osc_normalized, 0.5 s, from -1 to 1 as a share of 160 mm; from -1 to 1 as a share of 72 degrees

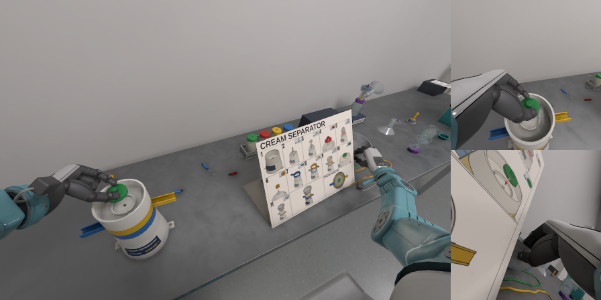R 424 -764 57, 64 -37 -68, 59 -33 74, 1, tips 15 40 124, 21 57 125, 5 55 125. L 459 115 256, 10 -60 -80, -98 -18 1, 16, tips 15 -26 124, 15 -69 126, 7 -45 63. Base. Head -23 43. Camera 133 -32 605, 68 -28 -68, -38 -92 0

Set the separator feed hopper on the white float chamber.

[0.000, 0.000, 0.000, 0.000, 0.000, 0.000, 1.00, 0.000, 0.000, 0.000, 0.000, 0.000, 0.000, 0.000, 0.000, 0.000, -0.008, -0.001, -0.135, 0.007, -0.003, 0.000, 0.98, 0.000, 0.000, 0.000, 0.000, 0.000, 0.000, 0.000, 0.000, 0.000, 0.000, 0.000, 0.000, 0.000, 0.000]
